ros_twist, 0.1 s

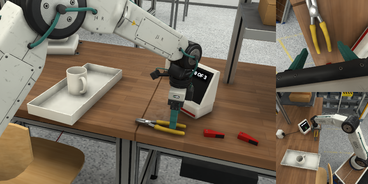R 889 86 52, 0 1 -100, 71 71 0, 86. Camera 383 -511 551, 45 76 -47, 87 -49 5

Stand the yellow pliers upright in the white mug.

twist: {linear: {x: -0.025, y: 0.027, z: -0.073}, angular: {x: 0.00, y: 0.00, z: 0.00}}
gripper: {position: 0.086}
